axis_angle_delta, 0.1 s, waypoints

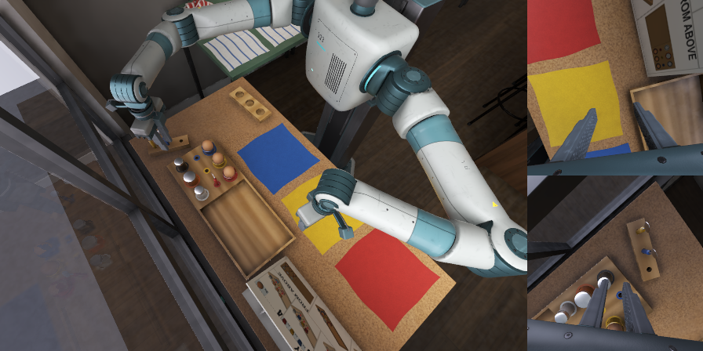R 715 -119 161, 0 0 -100, -66 -75 0, 26. L 436 379 166, 0 -1 -100, 100 1 0, 66. Base. Camera 658 467 892, -22 -37 -91, -86 52 -1

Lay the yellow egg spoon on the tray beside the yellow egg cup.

right position: 1.6 -3.1 0.0; rotation: 0.01 -0.03 1.00 7.3
left position: 0.0 0.0 0.0
base: 0.0 0.0 0.0
